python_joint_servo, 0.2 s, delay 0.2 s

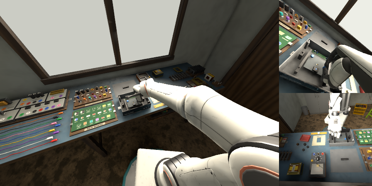R joints -24 -11 133 -13 22 5, 493 211 37, 3 1 -100, 94 35 3, 0, tips 24 53 154, 26 81 157, 9 64 89, -14 60 80, -31 59 73. Torso joints 338. Base. Head 4 45. Camera 21 163 606, 70 5 -71, 8 -100 0
arm.servo_j([-0.428, -0.186, 2.328, -0.227, 0.379, 0.081])
arm.gripper.move(0.000)
arm.move_thumb(0.024, 0.053, 0.154)
arm.move_index(0.026, 0.081, 0.157)
arm.move_middle(0.009, 0.064, 0.089)
arm.move_ring(-0.014, 0.060, 0.080)
arm.move_little(-0.031, 0.059, 0.073)
torso.move(0.338)
base.move(0.000, 0.000, 0.000)
head.move(0.076, 0.794)

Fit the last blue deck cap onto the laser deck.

arm.servo_j([-0.407, -0.182, 2.324, -0.189, 0.376, 0.031])
arm.move_thumb(0.025, 0.060, 0.151)
arm.move_index(0.027, 0.073, 0.153)
arm.move_ring(-0.014, 0.061, 0.080)
arm.move_little(-0.030, 0.059, 0.073)
head.move(0.077, 0.794)
